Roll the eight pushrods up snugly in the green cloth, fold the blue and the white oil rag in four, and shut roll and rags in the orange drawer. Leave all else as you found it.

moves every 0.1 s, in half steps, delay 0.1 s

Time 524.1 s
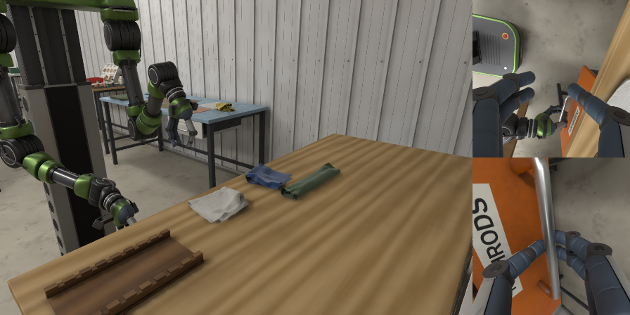C520 R429636433551571452448570548005t500487646i512509647m488509647e314582496 L453576496500600500580500440041t500529645i512472646m488471646e400578558

Rt500529482i500477487m500478487
Ri500477487m500477487
Rt500525485i500478488m500479489
Rt500524486i500480489
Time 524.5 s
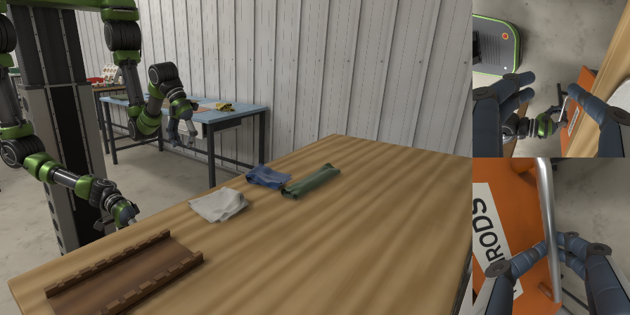C520 R430637432551571452448570548000t500492643i512505645m488505645e314582496 L453577495500600500580500440041t500529645i512472646m488471646e400578558

hold
hold
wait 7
R490492510
R489492512
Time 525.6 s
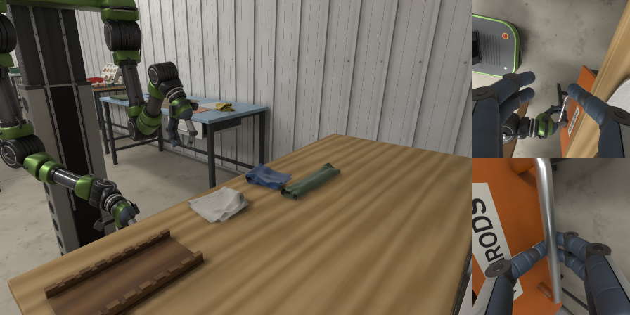C520 R430637432551571452448570548000t500492643i512505645m488505645e314582496 L453577496500600500580500440041t500529645i512472646m488471646e400578558

R485492514
R481492518
R475492524
R470492530
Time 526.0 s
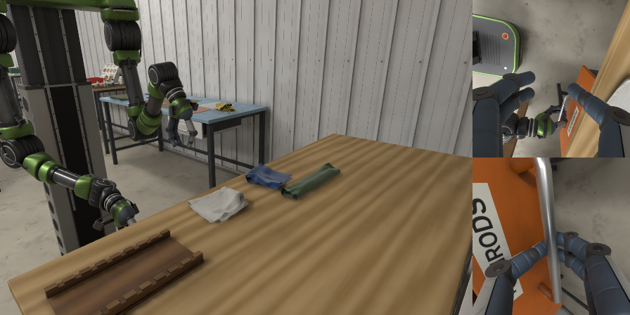C520 R429637433551571452448570548000t500492643i512505645m488505645e313582497 L453577496500600500580500440041t500529645i512472646m488471646e400578558

R464492535
R457492540
R451492545
R447492550
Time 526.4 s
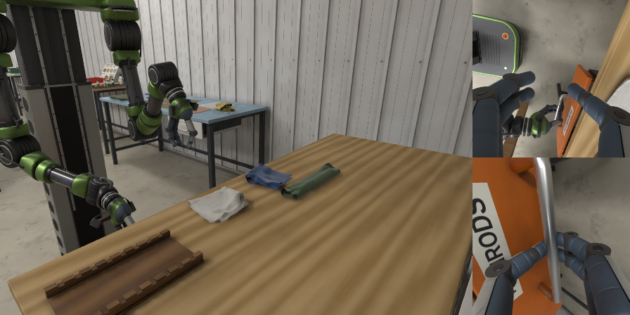C520 R425637436551571452448570548000t500492643i512504645m488505645e309582498 L453577495500600500580500440041t500529645i512472646m488471646e400578558

R445492553
R445492553
R443492555t500523487i500480488m500481489
R445492553
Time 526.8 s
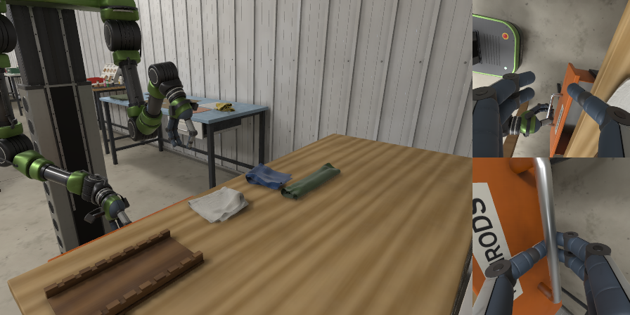C520 R417637443551571452448570548000t500492643i512504645m488504645e300582501 L453577496500600500580500440041t500529645i512472646m488471646e400578558

R445492553
R445492553
R443492555
R445490556
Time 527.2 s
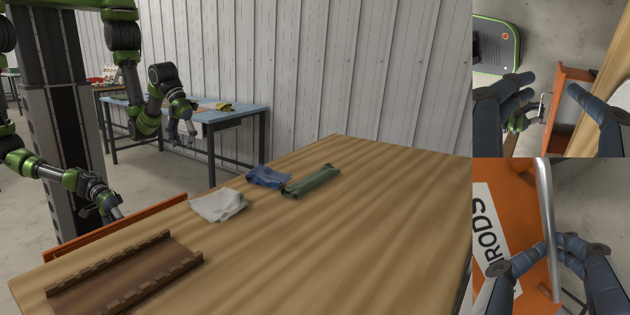C520 R410637450551571452448570548000t500492643i512504645m488504645e292581502 L453577495500600500580500440041t500529645i512472646m488471646e400578558

R446490555
R446490555
R447492553
R447492553t500524485i500481489
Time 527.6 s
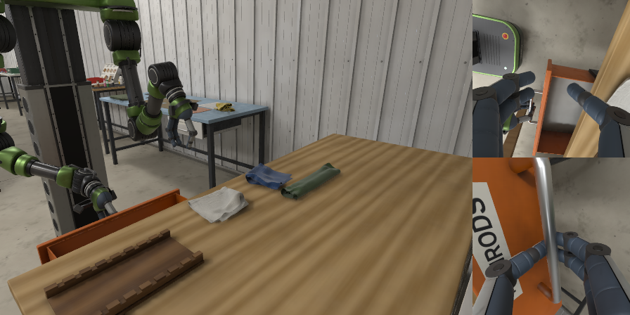C520 R402637457551571452448570548000t500492643i512504645m488504645e283579501 L453577495500600500580500440041t500529645i512472646m488471646e400578558

R453490549
R458490546
R464490541
R469490534
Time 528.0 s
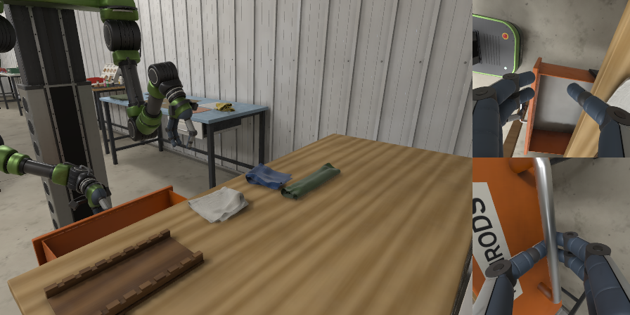C520 R395637464551571452448570548000t500492643i512504645m488504645e277577498 L453577495500600500580500440041t500529645i512472646m488471646e400578558

R476490529
R482492524
hold
hold
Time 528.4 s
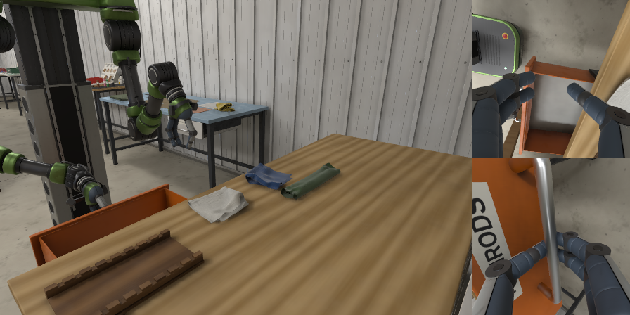C520 R391637467551571452448570548000t500492643i512504645m488504645e274576495 L453577495500600500580500440041t500529645i512472646m488471646e400578558

hold
hold
R492490514
R487490518
R483490522
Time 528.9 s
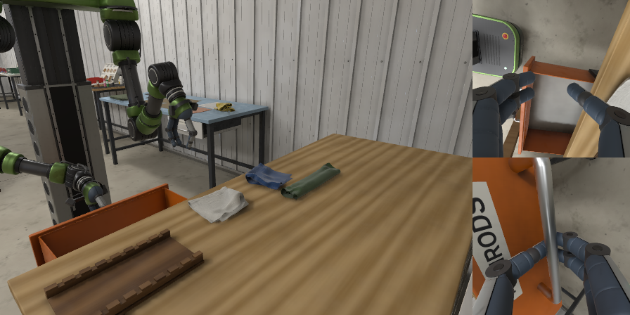C520 R391637467551571452448570548000t500493643i512504645m488504644e274576495 L453577495500600500580500440041t500529645i512472646m488471646e400578558

R482492524500500497500
R482492524
R483492522
R487492518
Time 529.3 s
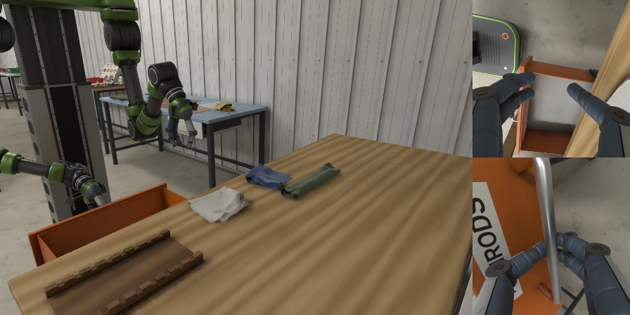C520 R388637469551571452448571548000t500493643i512504645m488504644e272575493 L453577495500600500580500440041t500529645i512472646m488471646e400578558

hold
hold
hold
R489492514
R486492519
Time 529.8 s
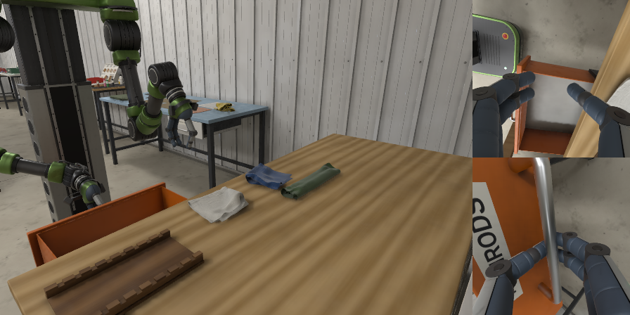C520 R387637470552571452448571548000t500493642i512503645m488503644e272575492 L453577495500600500580500440041t500529645i512472646m488471646e400578558

R482492521
R482492521
R482492521
R483492520
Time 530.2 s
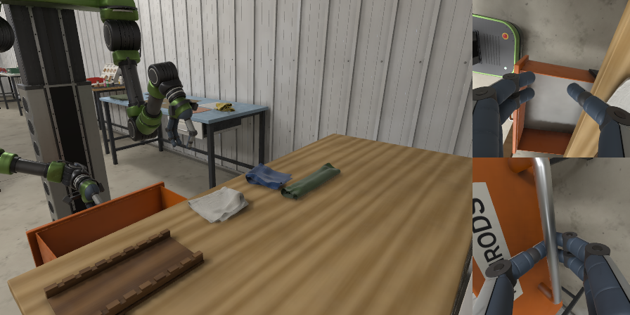C520 R386637472552571452448571548000t500493643i512503644m488503644e271574490 L453577495500600500580500440041t500529645i512472646m488471646e400578558

R485492516
hold
hold
hold
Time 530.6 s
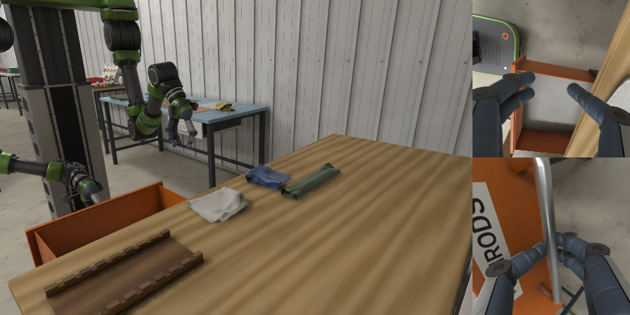C520 R384637473552571452448571548000t500493642i512503644m488503644e271574488 L453577495500600500580500440041t500529645i512472646m488471646e400578558

hold
R490492513
R485492516
R482492521
R479492522
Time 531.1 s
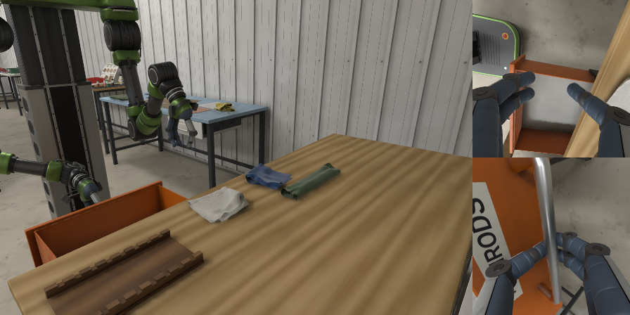C520 R383637474552571452448571548000t500493642i512503644m488503644e270574487 L453577495500600500580500440041t500529645i512472646m488471646e400578558

R479492522
R480492520
hold
hold
